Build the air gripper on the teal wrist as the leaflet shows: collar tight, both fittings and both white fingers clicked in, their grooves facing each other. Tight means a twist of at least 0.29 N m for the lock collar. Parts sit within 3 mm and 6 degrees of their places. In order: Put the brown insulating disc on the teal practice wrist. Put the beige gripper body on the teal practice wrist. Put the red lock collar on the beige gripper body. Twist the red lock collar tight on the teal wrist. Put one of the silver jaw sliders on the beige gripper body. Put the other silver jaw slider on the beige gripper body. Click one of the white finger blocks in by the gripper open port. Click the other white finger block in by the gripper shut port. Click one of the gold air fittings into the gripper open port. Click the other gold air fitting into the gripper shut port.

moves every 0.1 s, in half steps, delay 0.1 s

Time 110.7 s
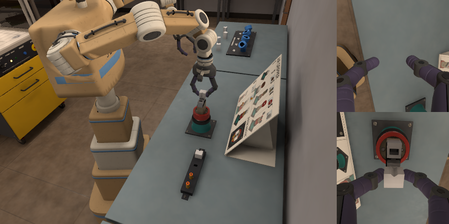C540 R525648456498600502407497537021t500482645i500520646e478560430 L519649557540591496584461462040t500528646i500472647e472567606

R496496496t500499500i500501500
R494494497t500497500i500503500e504514507
R496476499t500496500i500504500
R496460493t500493500i500506500
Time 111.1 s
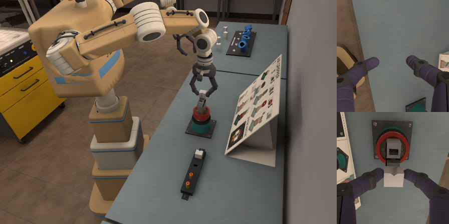C540 R525647456498600502407497537027t500479645i500523646e478561430 L519649557540591496584461462040t500528646i500472647e472567606

R492464466503500497500
R483482438504500493500t500496501
R480500412506500489500t500498501
R478516404506500486500
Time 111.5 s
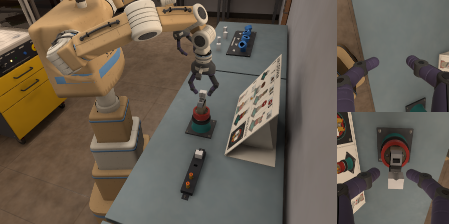C540 R523642445503600505407501537039t500472646i500528646e475556415 L519649557540591496584461462040t500528646i500472647e472567606

R476526402506500486500
R479532408506500489500
R480540412504500493500
R482548417504500499500
